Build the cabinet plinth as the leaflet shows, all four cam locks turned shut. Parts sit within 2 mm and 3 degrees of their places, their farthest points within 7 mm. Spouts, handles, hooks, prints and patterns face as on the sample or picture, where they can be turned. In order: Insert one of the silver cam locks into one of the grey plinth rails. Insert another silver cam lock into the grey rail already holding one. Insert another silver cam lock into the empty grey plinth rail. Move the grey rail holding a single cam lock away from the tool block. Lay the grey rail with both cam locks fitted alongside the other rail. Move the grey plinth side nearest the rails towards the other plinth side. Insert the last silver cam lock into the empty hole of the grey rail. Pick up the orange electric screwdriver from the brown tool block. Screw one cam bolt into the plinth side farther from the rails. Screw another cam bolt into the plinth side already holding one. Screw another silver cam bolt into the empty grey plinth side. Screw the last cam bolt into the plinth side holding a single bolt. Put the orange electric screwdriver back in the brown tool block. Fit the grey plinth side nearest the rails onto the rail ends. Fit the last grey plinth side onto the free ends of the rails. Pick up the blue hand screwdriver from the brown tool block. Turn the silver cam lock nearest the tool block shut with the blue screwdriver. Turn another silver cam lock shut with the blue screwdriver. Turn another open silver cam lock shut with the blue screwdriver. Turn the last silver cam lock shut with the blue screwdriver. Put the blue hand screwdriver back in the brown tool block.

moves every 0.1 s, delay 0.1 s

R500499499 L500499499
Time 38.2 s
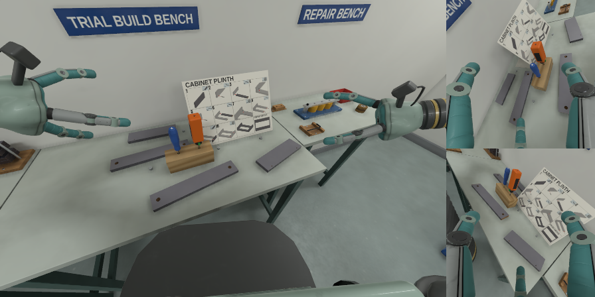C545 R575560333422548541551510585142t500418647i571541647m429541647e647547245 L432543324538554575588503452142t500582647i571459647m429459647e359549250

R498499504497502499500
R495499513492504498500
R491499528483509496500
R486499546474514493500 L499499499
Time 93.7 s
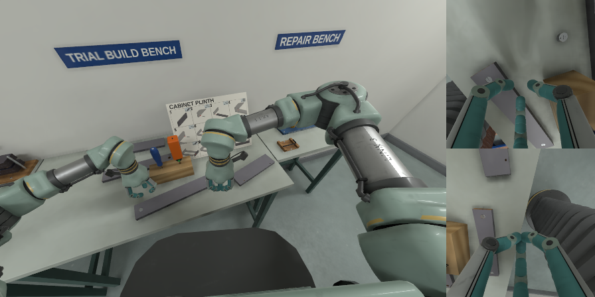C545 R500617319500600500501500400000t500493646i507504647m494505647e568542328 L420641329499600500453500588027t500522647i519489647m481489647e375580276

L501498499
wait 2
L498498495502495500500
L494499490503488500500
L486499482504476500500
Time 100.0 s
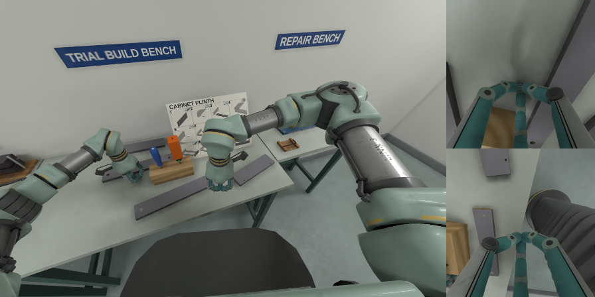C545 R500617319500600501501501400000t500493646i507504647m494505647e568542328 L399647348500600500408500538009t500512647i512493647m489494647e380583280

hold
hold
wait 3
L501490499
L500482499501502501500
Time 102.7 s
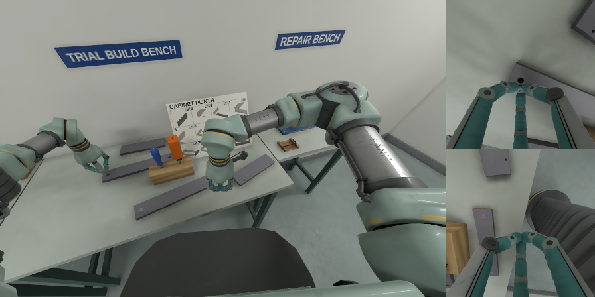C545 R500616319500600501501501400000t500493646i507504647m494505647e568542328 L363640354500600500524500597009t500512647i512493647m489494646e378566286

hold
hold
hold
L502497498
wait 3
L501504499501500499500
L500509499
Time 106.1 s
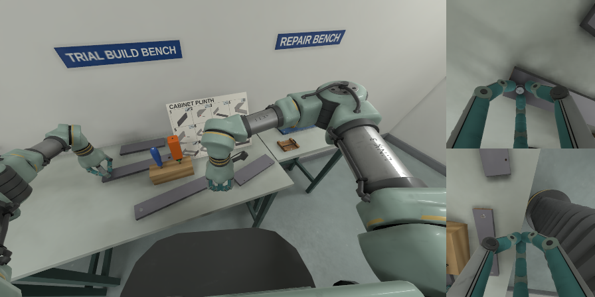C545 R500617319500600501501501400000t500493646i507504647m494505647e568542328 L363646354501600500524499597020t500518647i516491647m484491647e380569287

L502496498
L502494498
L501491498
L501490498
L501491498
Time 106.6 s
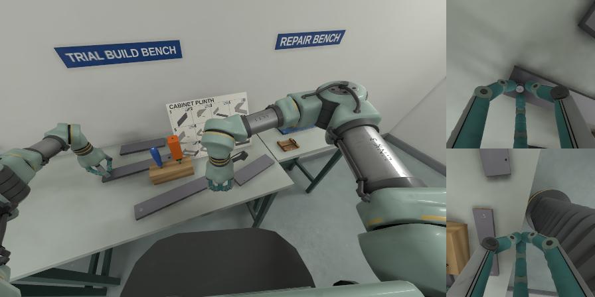C545 R500617319500600500501500400000t500493646i507504647m494505647e568542328 L363645354501600500524499597020t500518647i516491647m484491647e379568287

L502493498
hold
hold
Lt500494500i495502500m505503500
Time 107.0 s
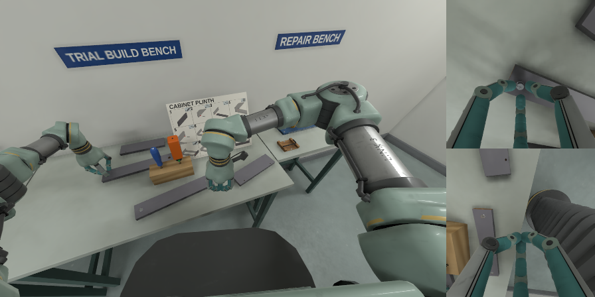C545 R500617319500600501501501400000t500493646i507504647m494505647e568542328 L363644354501600500524499597020t500518647i516491647m484491647e379568286

hold
Li495503500
Lt500494500i495503500m505503500
Lt500495500i495503500m505503500
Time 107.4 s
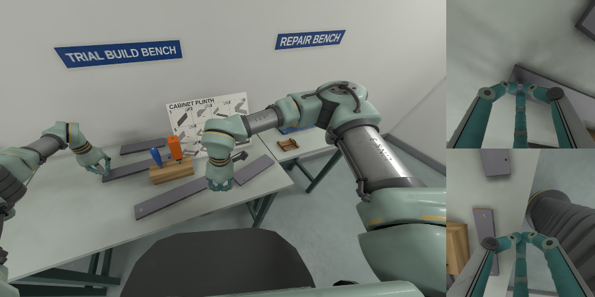C545 R500617319500600500501500400000t500493646i507504647m494505647e568542328 L363644354501600500524499597009t500512647i511493647m489494647e379568286

Lt500494500i495503500m505503500
Lt500495500i495503500m505503500
Lt500497499i496502498m504502498
L501500498t500494497i494504496m507504496
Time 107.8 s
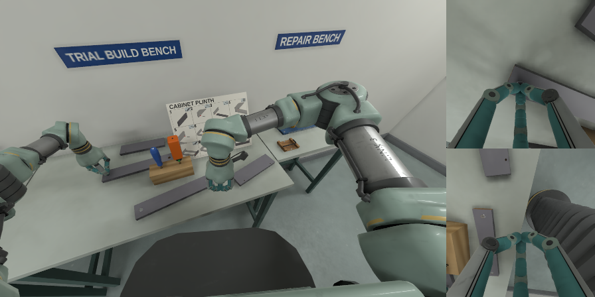C545 R500617319500600501501501400000t500493646i507504647m494505647e568542328 L363644354501600500524499597000t500507648i507496648m493496648e379568286

L501503498t500494497i493504496m507504496
L501505498
L502506499
L502506499
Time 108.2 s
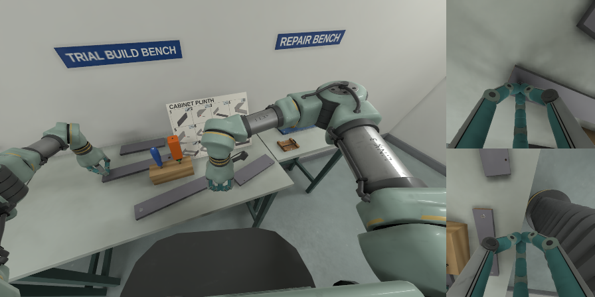C545 R500617319500600501501501400000t500493646i507504647m494505647e568542328 L362645354501600500524499597000t500506647i507496647m494496647e380569287

L502506498
L501504498
hold
L501498498t500492496i491506495m509506495
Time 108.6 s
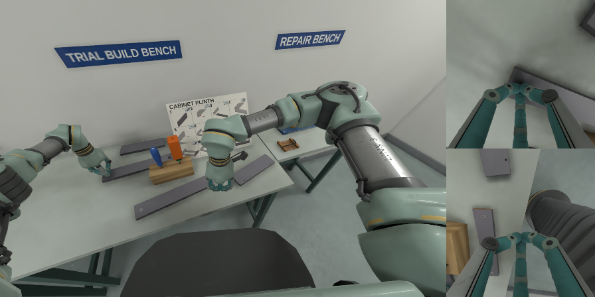C545 R500617319500600501501501400000t500493646i507504647m494505647e568542328 L362646354501600501524499597000t500506647i507496647m494496647e380569287

L501490498
L501483498
L501476498
L502477498
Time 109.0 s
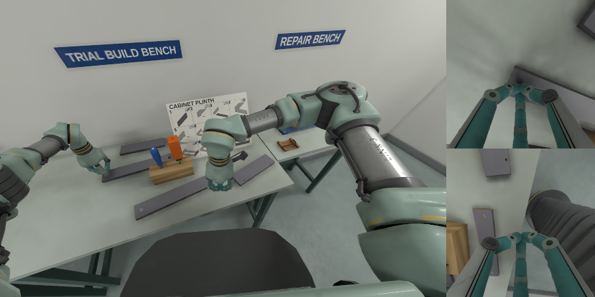C545 R500617319500600500501500400000t500493646i507504647m494505647e568542328 L363644354501600500524499597000t500506647i506496647m494496647e380568287

hold
hold
hold
hold
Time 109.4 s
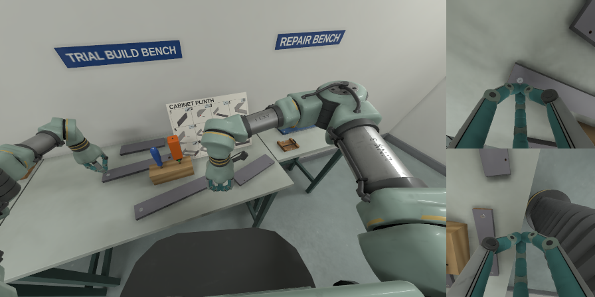C545 R500616319500600501501501400000t500493646i507504647m494505647e568542328 L362640354501600501524499597000t500506647i506496647m494496647e378566286

Lt500495498i494504497m506504497
hold
Rm505497497
Lt500495497
Li494503496m506503496
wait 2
L508498501502497499500t500496498i495503497m505503497
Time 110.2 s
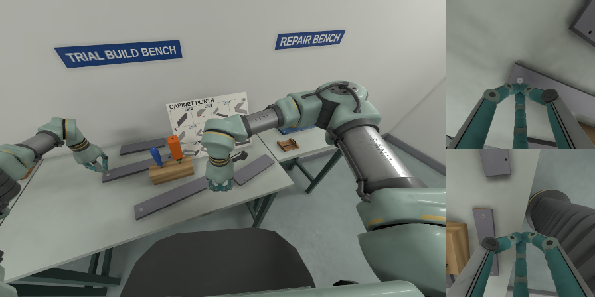C545 R500617319500600501501501400000t500493646i507504647m494504647e568542328 L363640354501600500524499597000t500506647i506495647m494496647e378566286

L516497504504493497500t500511502i508496502m493496502
L529495510508485495500t500531503i531482503m469482503
L540492516511477494500t500549501i546473500m454473500
L553489520509469494500t500546498i541476498m458476498
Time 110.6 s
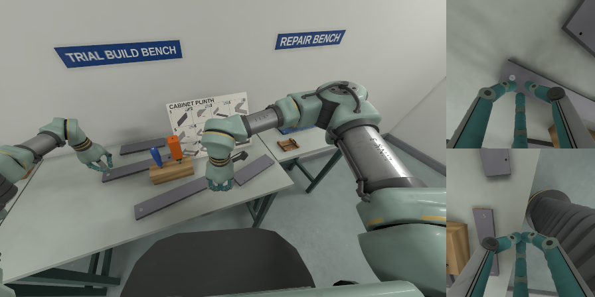C545 R500617319500600500501500400000t500493646i507504647m494504647e568542328 L368639357504600506514494599032t500524650i521488650m480488650e377566285

L561488522505464496500t500530496
L564491518497466499500i511494497m489494497
L560496513491470501500
L549500507489478503500m499500499
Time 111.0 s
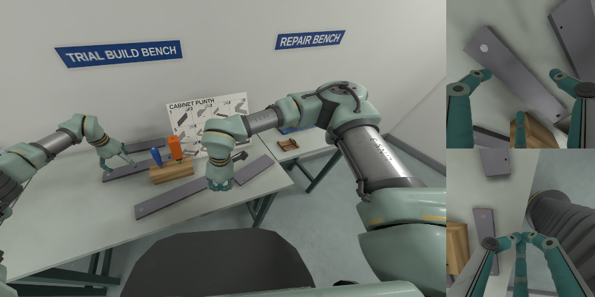C545 R500616319500600501501501400000t500493646i507504647m494504647e568542328 L388637364503599510474492596109t500563646i554468647m446468647e380567288

L536501503490485503500i501500500
L521501500493492502500
L510499498496496501500
hold
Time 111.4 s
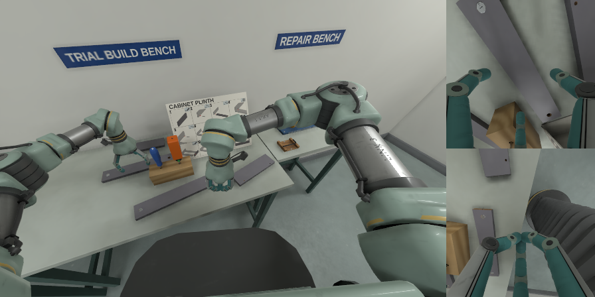C545 R500617319500600500501500400000t500493646i507504647m494504647e568542328 L397637365500600501462499592110t500563646i555468647m446469646e386567295

L502498498
hold
hold
hold
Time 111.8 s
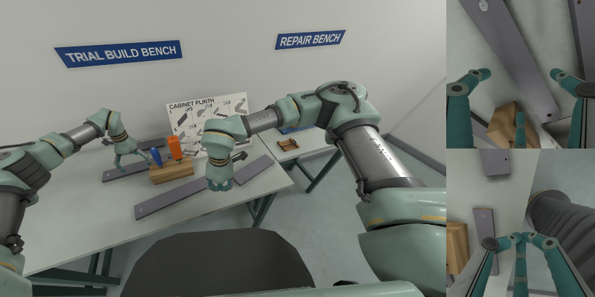C545 R500616319500600501501501400000t500493646i507504647m494504647e568542328 L397637365500600500462500592110t500563646i555468647m446469646e387567295

hold
hold
L501505499
L501511499
L501518499
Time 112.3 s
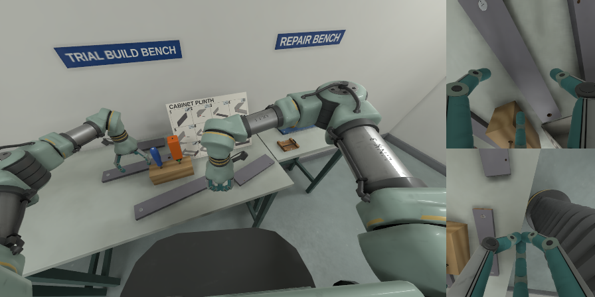C545 R500617319500600501501501400000t500493646i507504647m494504647e568542328 L397638365500600500462500592110t500563646i555468647m446469646e387567295

L501521499
L501521499
L501519498
L502516498
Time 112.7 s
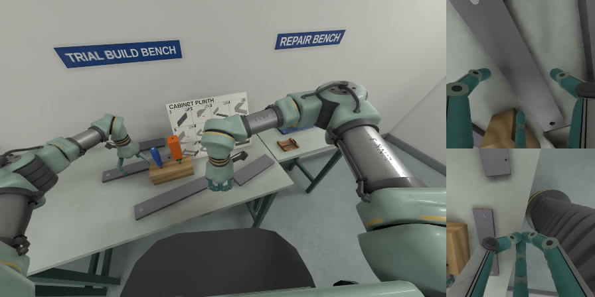C545 R500617319500600500501500400000t500493646i507504647m494504647e568542328 L397645365500600500462500592110t500563646i555468647m446469646e389571296

L502513498
L501508499
L501504499
hold
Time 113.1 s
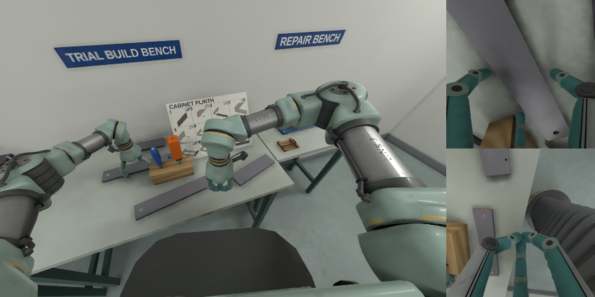C545 R500617319500600501501501400000t500493646i507504647m494504647e568542328 L397650365500600500462500592110t500563646i555468647m446469646e390574296

Rm505498498 Lt500495500i497502500m504502500
Lt500488500i490506500m511506500
Lt500488500m511506500
Li491505500m505503500
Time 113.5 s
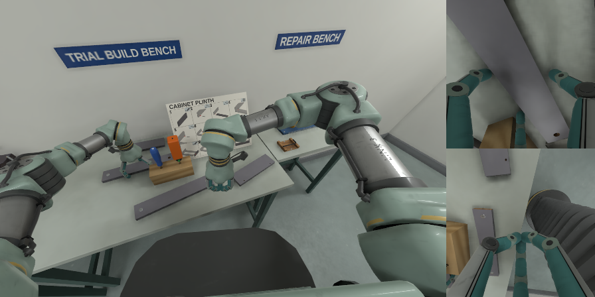C545 R500617319500600501501501400000t500493646i507505647m493505647e568542328 L397650365500600500462500592102t500558646i552470647m449470646e390574296

Lt500496500i496502500m504502500
Lt500506500i497502500m504502500
Lt500501500i492505499m510506499
Lt500491499i482510497m517510497
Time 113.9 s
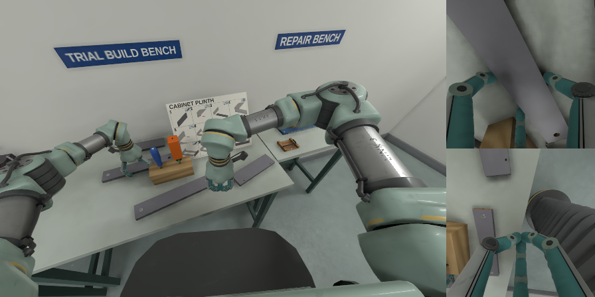C545 R500617319500600501501501400000t500493646i507505647m494505647e568542328 L397650365500600500462500592086t500552646i544474647m456474646e390574296

Lt500487499i482511497m518511497
Lt500487499i487508498
Lt500485499i493508499m509509499
Lt500483498i494509498m507510498
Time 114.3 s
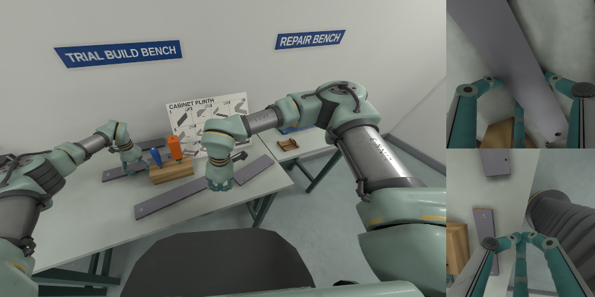C545 R500617319500600501501501400000t500493646i507505647m494505647e568542328 L397650365500600500462500592068t500552646i531479646m470479646e390574296

Li495510498m506511498
Lt500485499i495511498
Lm506512498
Li495512498m505513498
hold
Lt500484498i496511498m504512497
hold
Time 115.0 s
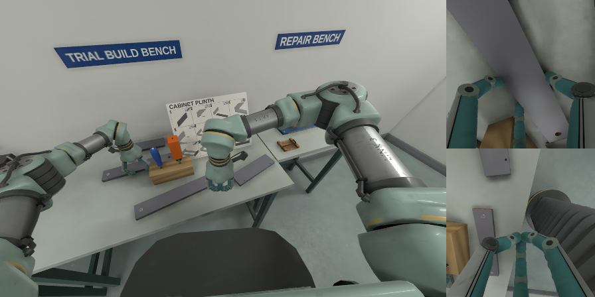C545 R500617319500600501501501400000t500493646i507505647m494505647e568542328 L397650365500600500462500592068t500553647i531480646m470481646e390574296

L501494498
Ri494498497 L501488498i498511498m503512498
L501480498
L501474499m502512498
L496472496501501502500
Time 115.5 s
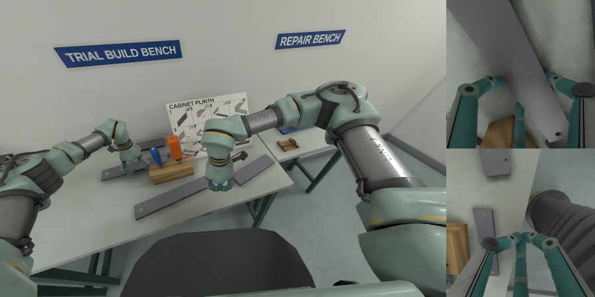C545 R500617319500600500501500400000t500493646i506505647m493505647e568542328 L397647365500600500462500592068t500554647i532481646m470481646e389571295

L488475492503501506500
L475482484505501511500
L461488476508501516500
L450494466511502518500
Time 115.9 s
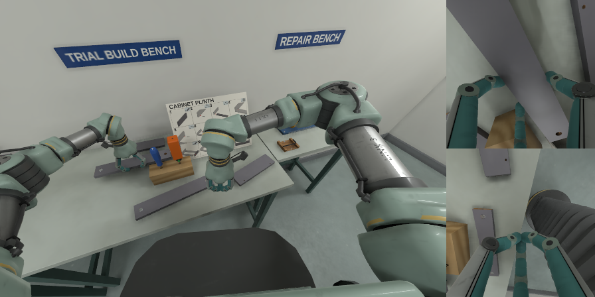C545 R500617319500600500501500400000t500493646i506505647m493505647e568542328 L393641363495600502463496593068t500554647i531481646m470481646e385568293

L444497457513502516500
L444500449513503511500
L446501444511503505500
L450501440506503498500
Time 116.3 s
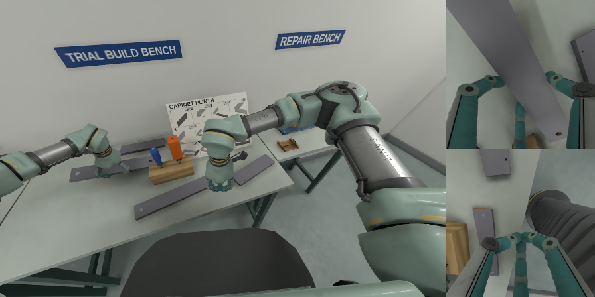C545 R500617319500600500501500400000t500493646i506505647m493505647e568542328 L376640352478596515467478592068t500554647i531481646m470481646e371566276

L453500438500503492500
L457500439493502487500
L462500443487502484500
L470500452484502485500
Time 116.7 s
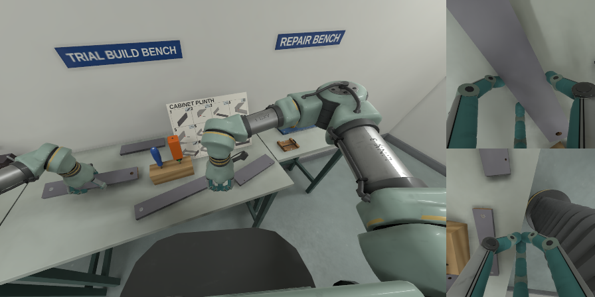C545 R500616319500600501501501400000t500493646i506505647m493505647e568542328 L359641331486598517468480593068t500554647i531481646m470481646e361562252

L478499463485501487500
L487498476489501491500
L494497486
hold
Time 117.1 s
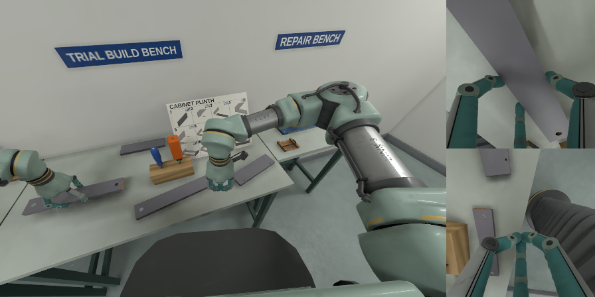C545 R500617319500600500501500400000t500493646i506505647m493505647e569542328 L352642319500600502468498595068t500554647i531481646m470481646e361562250

hold
hold
hold
L501498499
hold
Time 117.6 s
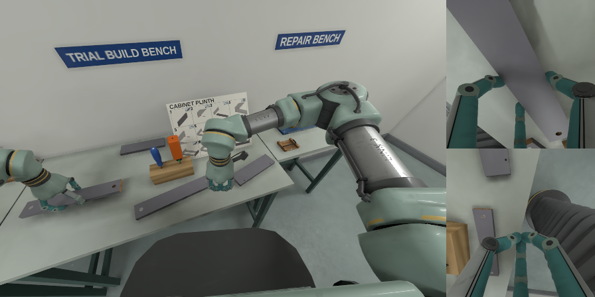C545 R500617319500600500501501400000t500493646i506505647m493505647e569542328 L352642318501600500468500595068t500554646i531481646m470481646e360561250

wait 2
L501505498
L502511497500500501500
L502516497
L502515498
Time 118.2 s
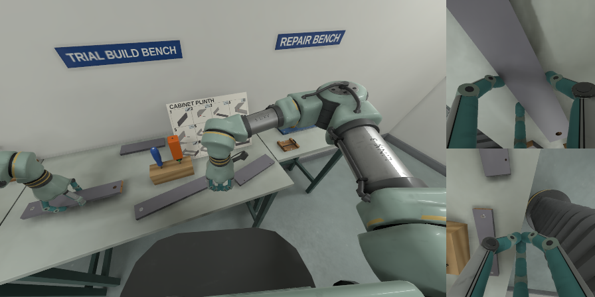C545 R500617319500600501501501400000t500493646i506505647m493505647e568542328 L352645317500600500468500595068t500554646i531481646m470481646e361563251

L501513498
L501510499
L501506499
Lt500487499i499508499m502509499
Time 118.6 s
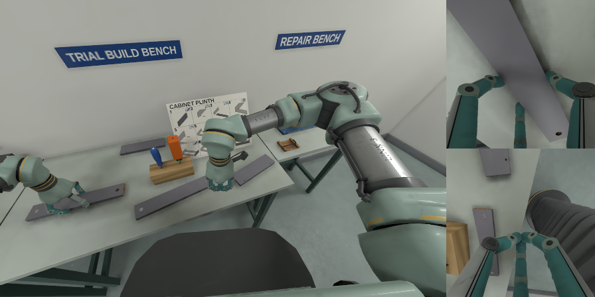C545 R500617319500600500501500400000t500493646i506505647m493505647e568542328 L352650317500600500468500595068t500554646i531481646m470481646e361564252

Lt500496500i500503500m501503500
Lt500501500i501500500m499500500
Lt500502500i502499500m498499500
Lt500503500i503498500m496498500
Lt500503500i504498500m495498500
Lt500512500i518490500m481490500
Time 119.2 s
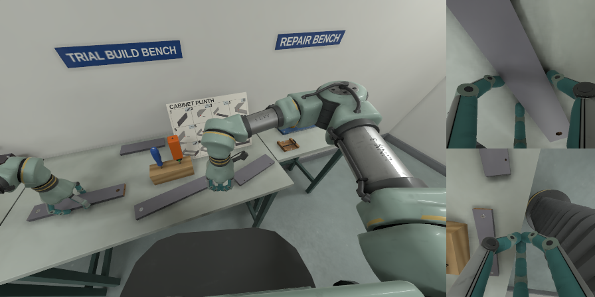C545 R500617319500600501501501400000t500493646i506505647m493505647e568542328 L352650317500600500468500595073t500557646i533480646m468480646e361565252

Lt500510500i519490501m481490501
Lt500506500
Lt500498500m492496500
Lt500495500
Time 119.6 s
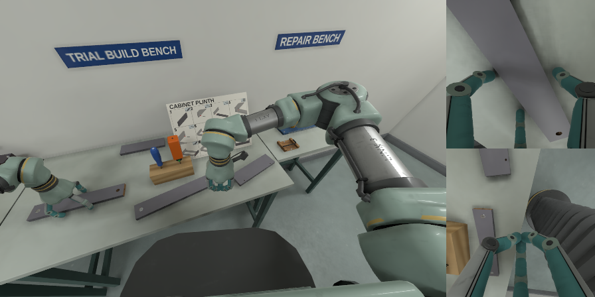C545 R500617319500600500501500400000t500493646i506505647m493505647e568542328 L352650317500600500468500595106t500567647i550471647m451471647e361564252

Lt500495500
hold
Lt500498500
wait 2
L501493499
L501487499
L501479499
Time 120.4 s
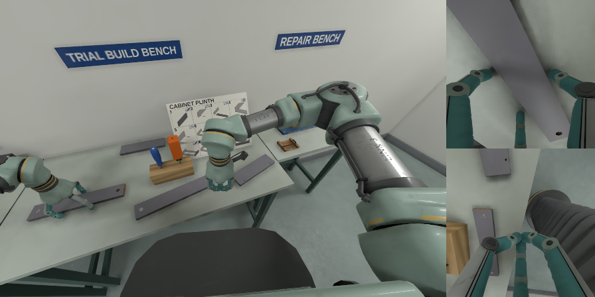C545 R500617319500600500501501400000t500493646i506505647m493505647e568542328 L352650317500600500468500595106t500561647i553469647m448469647e361564252

L501475499
L501475499
L502479499
L501485499
